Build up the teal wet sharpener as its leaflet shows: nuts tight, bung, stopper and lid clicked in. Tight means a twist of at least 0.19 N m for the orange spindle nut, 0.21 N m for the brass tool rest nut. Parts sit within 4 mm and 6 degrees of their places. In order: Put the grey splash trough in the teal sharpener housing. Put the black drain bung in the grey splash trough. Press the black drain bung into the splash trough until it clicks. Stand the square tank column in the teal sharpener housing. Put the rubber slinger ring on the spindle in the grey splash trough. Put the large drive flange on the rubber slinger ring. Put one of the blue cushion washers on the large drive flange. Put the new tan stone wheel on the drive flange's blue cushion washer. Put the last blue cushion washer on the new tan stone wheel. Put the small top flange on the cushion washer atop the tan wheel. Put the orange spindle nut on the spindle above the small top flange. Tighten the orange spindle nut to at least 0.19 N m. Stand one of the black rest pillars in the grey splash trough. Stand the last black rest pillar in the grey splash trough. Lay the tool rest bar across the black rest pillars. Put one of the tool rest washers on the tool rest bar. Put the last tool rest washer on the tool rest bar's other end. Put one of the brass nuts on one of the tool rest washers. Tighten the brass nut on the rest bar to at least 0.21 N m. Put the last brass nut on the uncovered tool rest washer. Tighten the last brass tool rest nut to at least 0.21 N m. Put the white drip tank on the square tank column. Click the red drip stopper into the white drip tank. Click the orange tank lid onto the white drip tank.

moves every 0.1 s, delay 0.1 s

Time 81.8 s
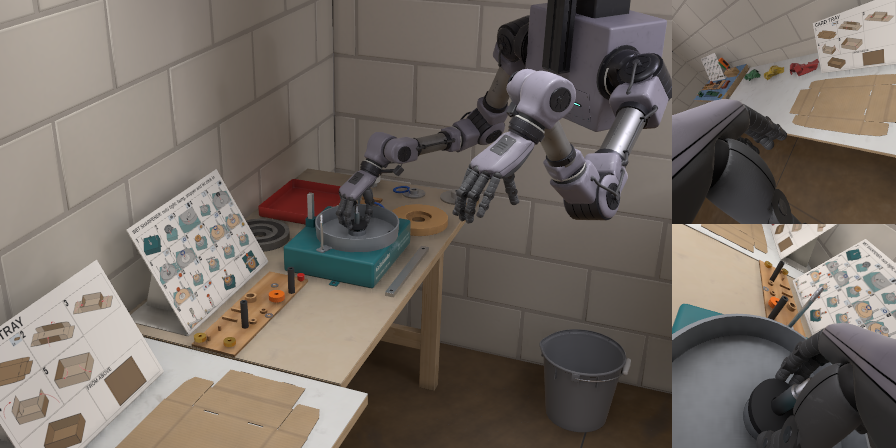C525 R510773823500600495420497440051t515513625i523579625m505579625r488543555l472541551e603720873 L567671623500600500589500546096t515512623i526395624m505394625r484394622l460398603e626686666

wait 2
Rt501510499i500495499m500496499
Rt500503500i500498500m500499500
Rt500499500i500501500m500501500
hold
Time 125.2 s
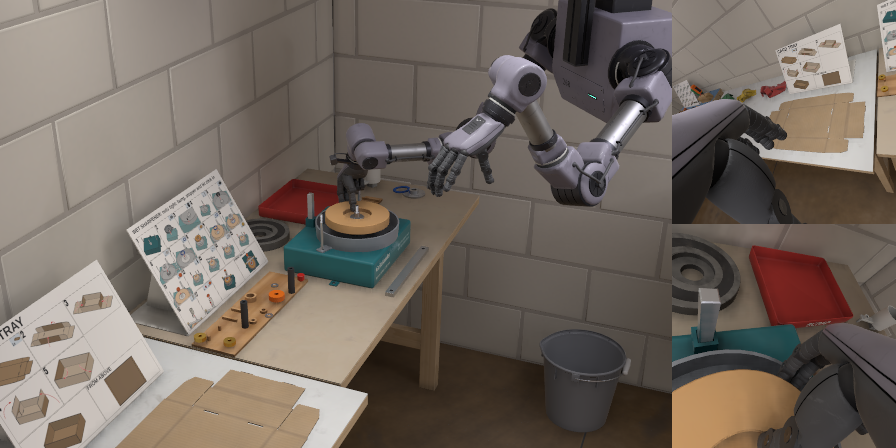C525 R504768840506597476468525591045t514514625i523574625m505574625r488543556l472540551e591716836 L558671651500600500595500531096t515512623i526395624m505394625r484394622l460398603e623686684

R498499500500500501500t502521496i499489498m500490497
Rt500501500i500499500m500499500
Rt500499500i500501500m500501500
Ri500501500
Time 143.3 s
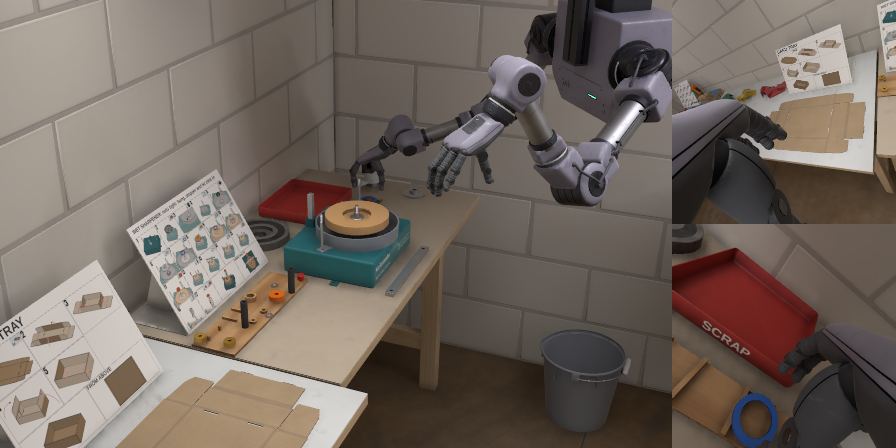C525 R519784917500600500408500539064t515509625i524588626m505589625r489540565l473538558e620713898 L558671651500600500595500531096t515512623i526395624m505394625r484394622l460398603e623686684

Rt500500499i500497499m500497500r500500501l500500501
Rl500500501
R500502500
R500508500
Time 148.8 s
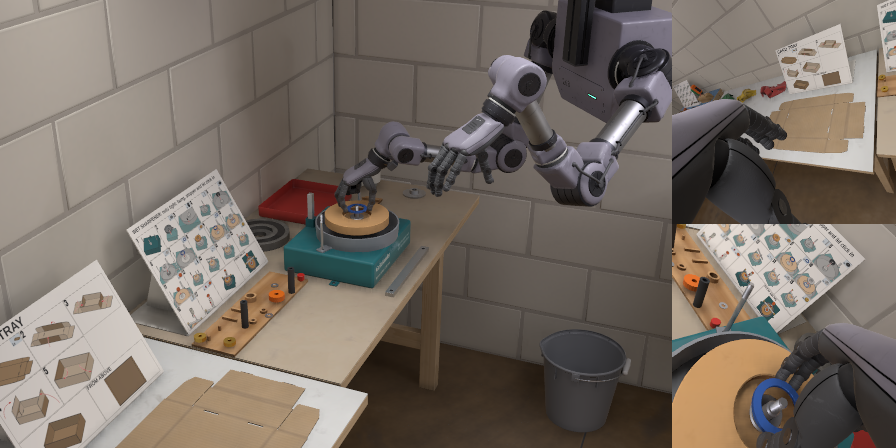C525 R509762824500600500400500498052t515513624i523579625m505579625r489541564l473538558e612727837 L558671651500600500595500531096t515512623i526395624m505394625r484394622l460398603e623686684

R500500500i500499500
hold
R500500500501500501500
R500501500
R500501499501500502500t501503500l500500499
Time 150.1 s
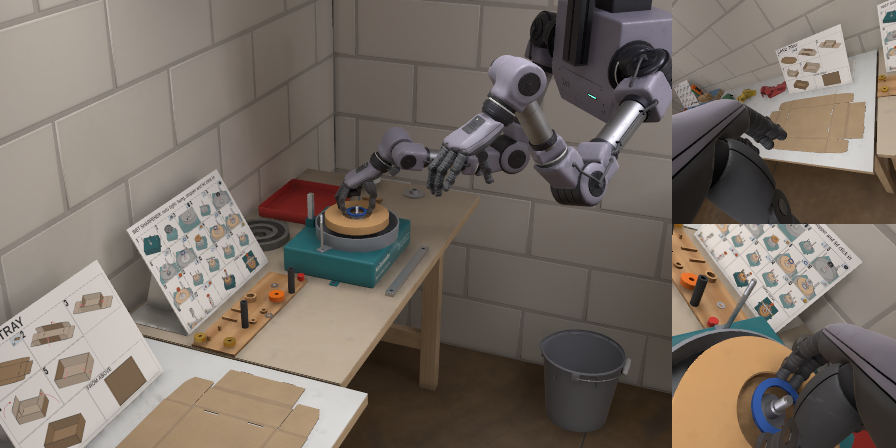C525 R509764823496600502400496498052t516512624i523579625m505580626r489541563l473538557e615728836 L558671651500600500595500531096t515512623i526395624m505394625r484394622l460398603e623686684

Rt500502500i500499500m500499500
Rt500499500i500499500m500499500
Ri500501500m500501500
Rt500499500
Rt500499500i500502500m500502500
Rt500498500i500502500m500502500
Rt500494500i500504500m500504500
hold
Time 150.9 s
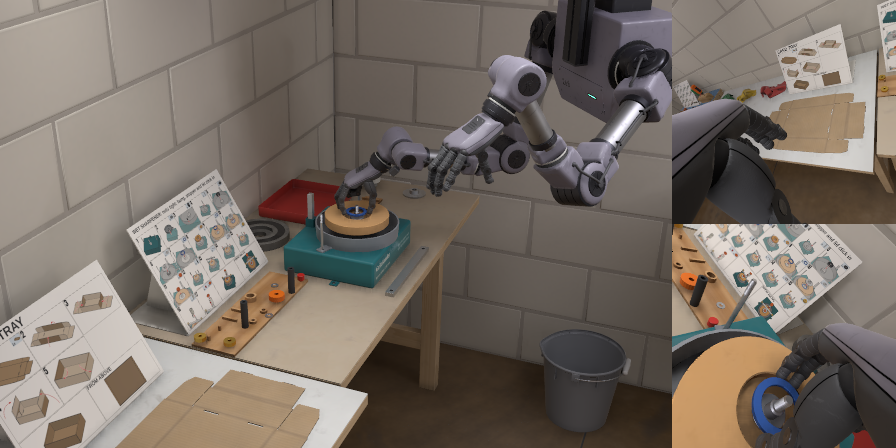C525 R509764823496600502400496498056t516511624i524582625m505583626r489541563l473538557e615728836 L558671651500600500595500531096t515512623i526395624m505394625r484394622l460398603e623686684

Rt500493500
Rt500492500i500503500
Ri500504500
Rt500491500
Rt500491499i500501500
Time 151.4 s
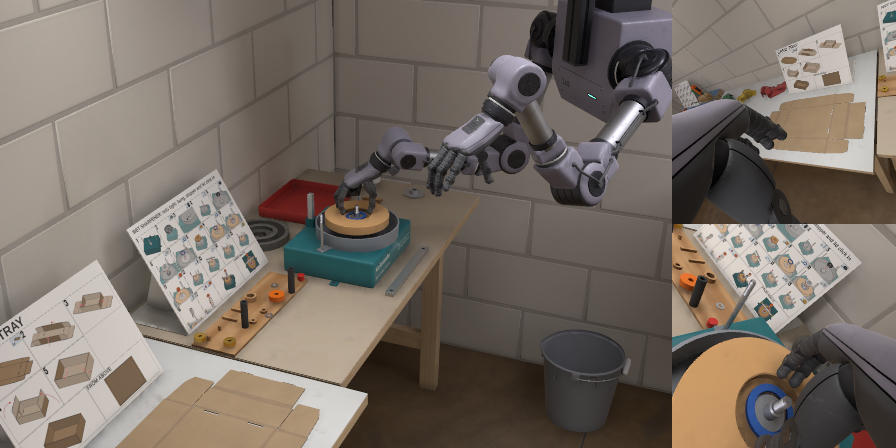C525 R509763824496600502400496498061t516509624i524586625m505585626r489541563l473538557e614728836 L558671651500600500595500531096t515512623i526395624m505394625r484394622l460398603e623686684

Ri500499500
R502498500500500499500t500491499
R502493500499500498500
R501489500499500497500t500491500
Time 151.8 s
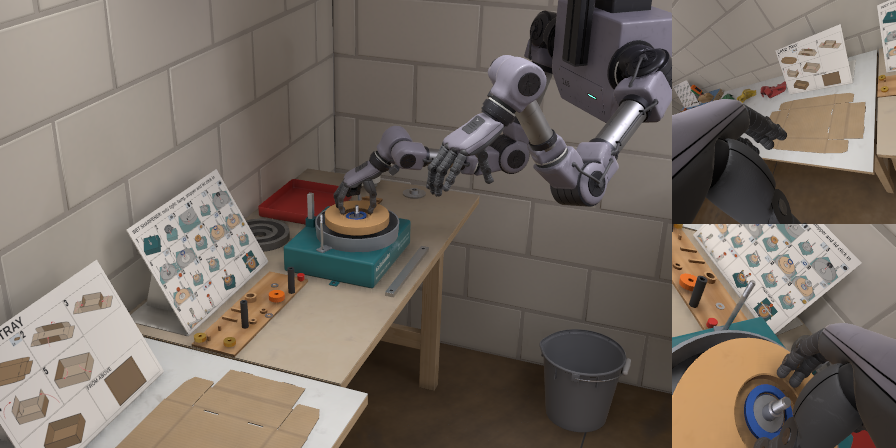C525 R509762823497600501400497498067t516503624i524585625m505585626r489541563l473538557e614728836 L558671651500600500595500531096t515512623i526395624m505394625r484394622l460398603e623686684

R500488500499500497500t500502501m500501500r500500501l500500501
R499491500t500506501r500500502l500500502
Rt500508501r500499503
Rt499505500
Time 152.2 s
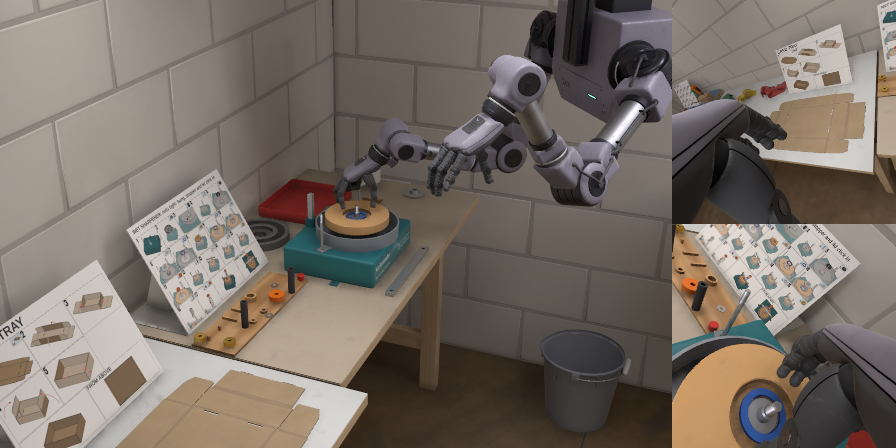C525 R509759823500600500400500498065t516506625i524585625m505586626r489540565l473538559e612727836 L558671651500600500595500531096t515512623i526395624m505394625r484394622l460398603e623686684

R500499500l500500501
hold
R500500500500500501500t500502500i500496500m500496500
R499502499500500503500t500505500i499493500m500493500
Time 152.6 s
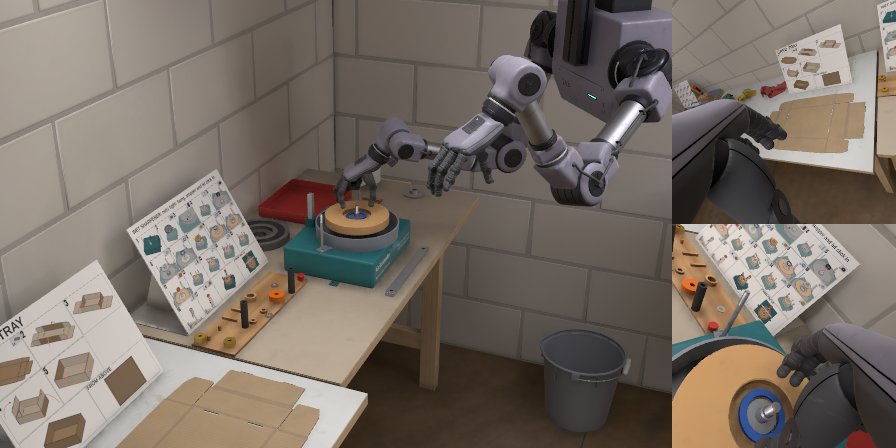C525 R509758823499600500400499498061t515508624i524584625m505585626r489540566l473538559e612727836 L558671651500600500595500531096t515512623i526395624m505394625r484394622l460398603e623686684

R499503499500500504500t500508500i499490500m500490500
R500503498500500505500t500510500i500495500m500494500
R500503498500500505500t500504500i500495500m500494500
R499503498499500505500t500503500i500498500
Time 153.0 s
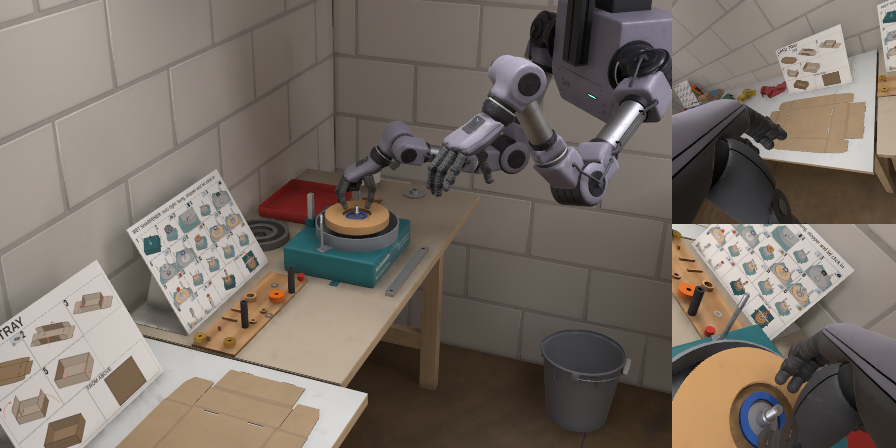C525 R509759823492600500400492498043t515518624i523576625m505576626r489540566l473538559e615728836 L558671651500600500595500531096t515512623i526395624m505394625r484394622l460398603e623686684

R499503499499500505500m500498499
R499503499500500505500t501510498i500495499m500495498r500501498l500500498
R500505499500500505500t500502500i500499500m500500499r500501500l500499500
R499507499i500501500m500501500r500500501l500500501
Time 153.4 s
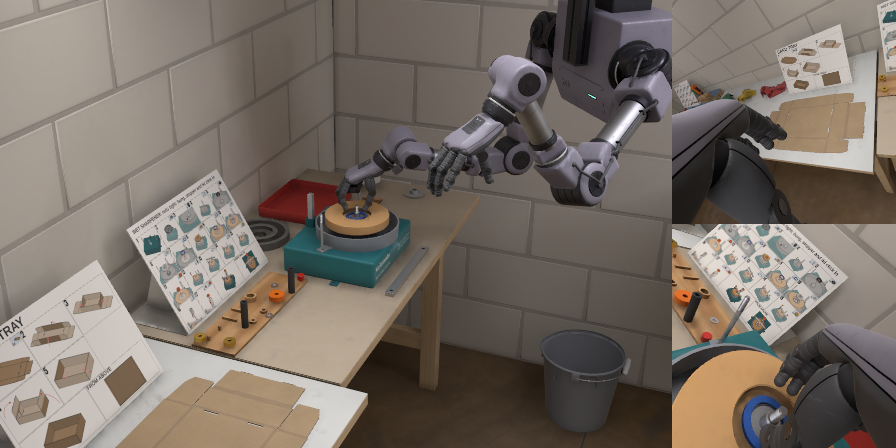C525 R508761822485599499401485498035t515522624i523572625m505572624r489541565l473537559e618729836 L558671651500600500595500531096t515512623i526395624m505394625r484394622l460398603e623686684

R500507500l500500501
R500506500i500501500m500501501
R501505500
R502502499
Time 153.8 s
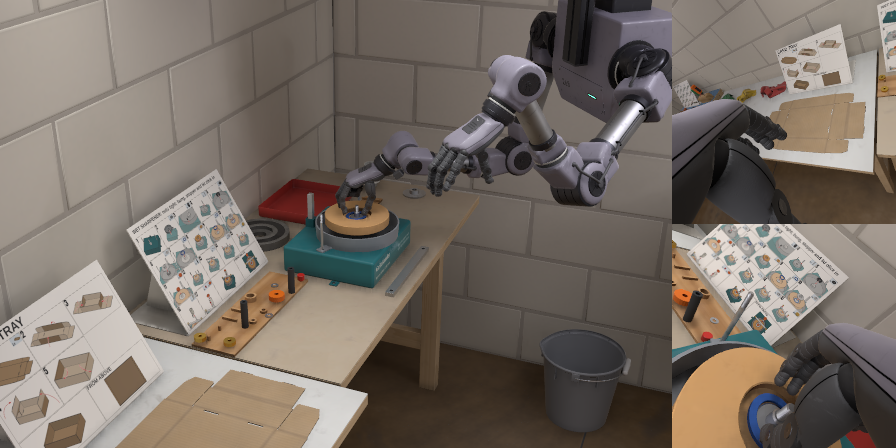C525 R508764822485599499401485498039t515520624i523574625m505574625r489540566l473538560e619729836 L558671651500600500595500531096t515512623i526395624m505394625r484394622l460398603e623686684

R503500499
R504500499
R504501499
hold
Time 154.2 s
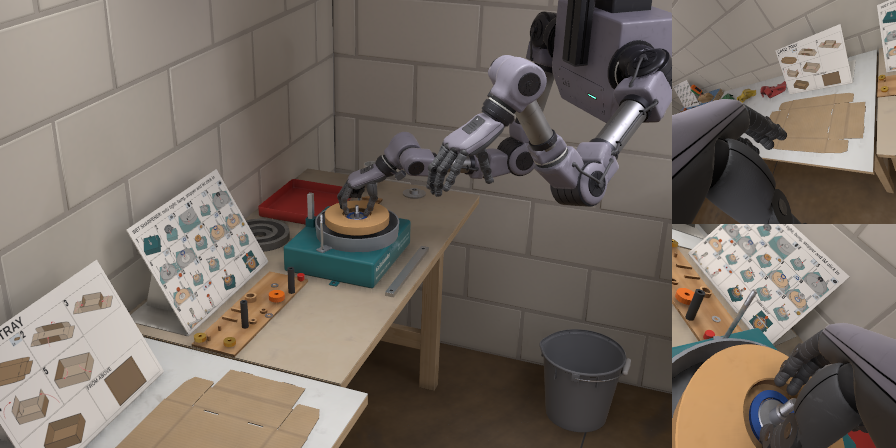C525 R510764822485599500401485498039t515520624i523574625m505574625r489540566l473538560e620729835 L558671651500600500595500531096t515512623i526395624m505394625r484394622l460398603e623686684

R500498499
R500494500
R500491500500500499500
R499492501500500497500
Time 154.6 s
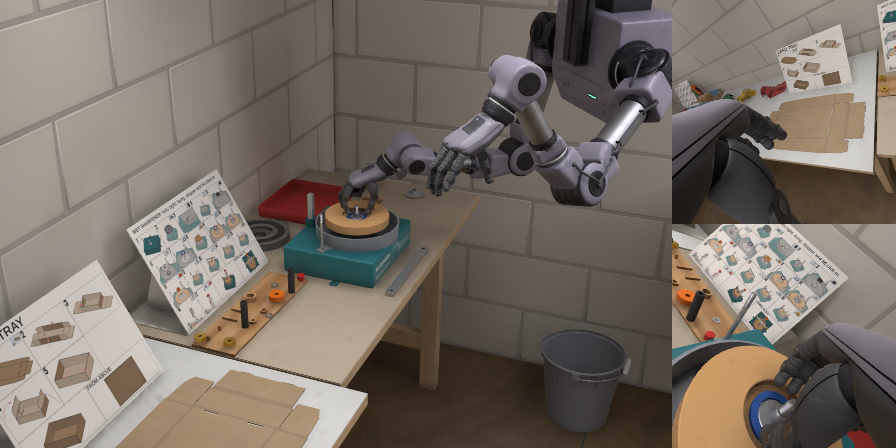C525 R510762822485599499401485498039t515520624i523574625m505574625r489540566l473538560e620729835 L558671651500600500595500531096t515512623i526395624m505394625r484394622l460398603e623686684

R498495502500500495500
R499496503501500494500
R499496503500500494500
R499496503500500494500
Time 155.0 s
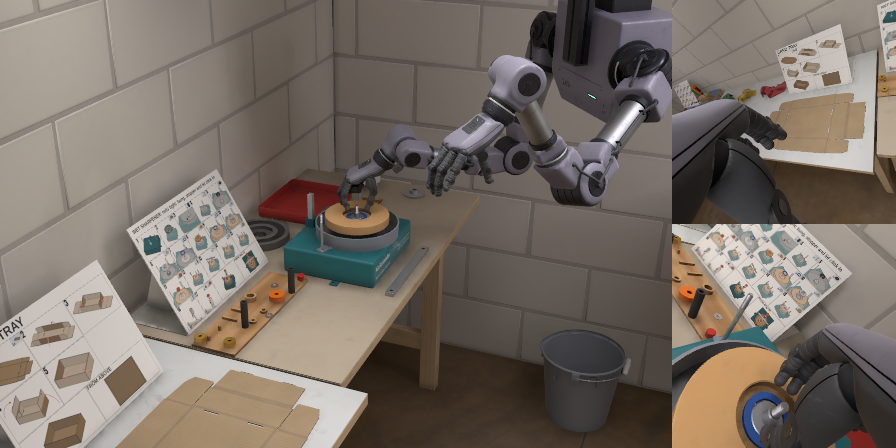C525 R510760822493600500400493498039t515520624i523574625m505574625r489540566l473538560e616728836 L558671651500600500595500531096t515512623i526395624m505394625r484394622l460398603e623686684

R499496503500500495500
R499497502500500495500
R499498501500500496500
hold
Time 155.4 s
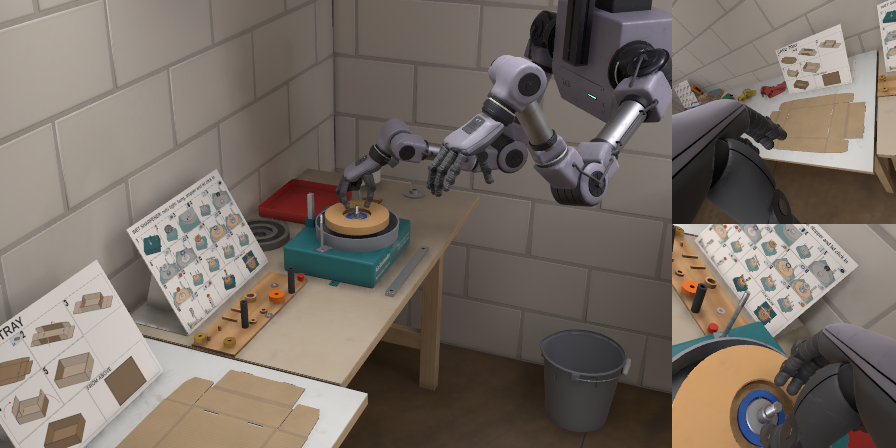C525 R509758823500600500400500498039t515520624i523574625m505574625r489540566l473538560e612727836 L558671651500600500595500531096t515512623i526395624m505394625r484394622l460398603e623686684

hold
hold
R500491501500502500500t500497500i500503500m500503500
R502483503500505500500t500496500
R506480511499509500500i500503500m500503500
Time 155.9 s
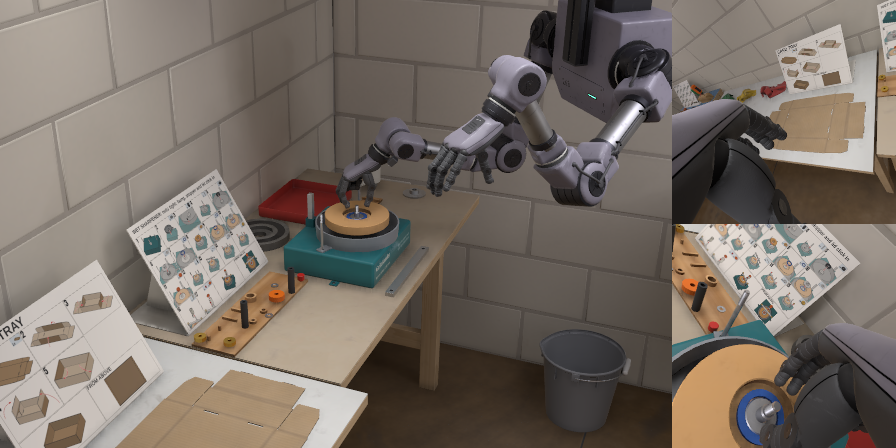C525 R510756824500600500400500501041t515519624i523575625m505575625r489540566l473538560e612727836 L558671651500600500595500531096t515512623i526395624m505394625r484394622l460398603e623686684

R512482520499513500500
R519487532500516500500
R524493540500517500500
R526499544500517500500
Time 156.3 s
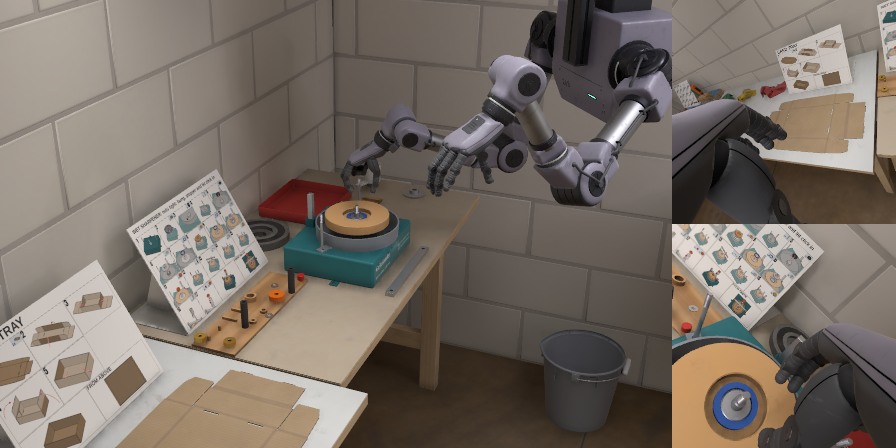C525 R515749834499600499402499520046t515516624i523577625m505577625r489540566l473538560e617729843 L558671651500600500595500531096t515512623i526395624m505394625r484394622l460398603e623685683

R526503547500517500500
R524507546500517499500
R523510546500516499500
R521513546501516499500
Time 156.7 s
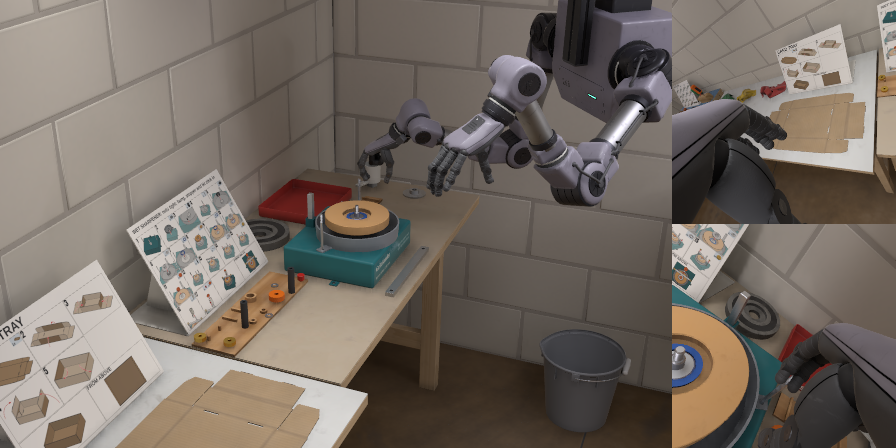C525 R526751854499600498410500545046t515516624i523577625m505577625r489540566l473538560e625730861 L558671651500600500595500531096t515512623i526395624m505394625r484394622l460398603e623685683

R519516546501516499500
R518518547501516499500
R517519547501515499500
R516520548501516499500
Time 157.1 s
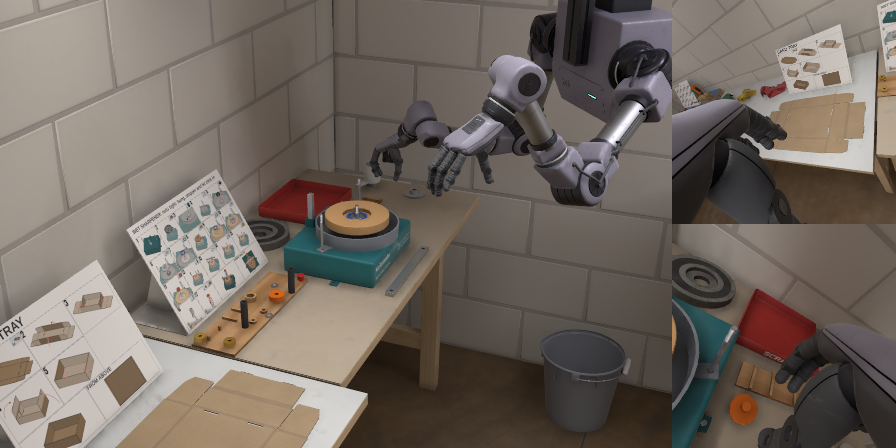C525 R535759876500600500425500566046t515516624i523577625m505577625r489540566l473538560e632726880 L558671651500600500595500531096t515512623i526395624m505394625r484394622l460398603e623685683

R515520547501516500500
R515520546501516500500
R517521547501515500500
R517521547500515500500
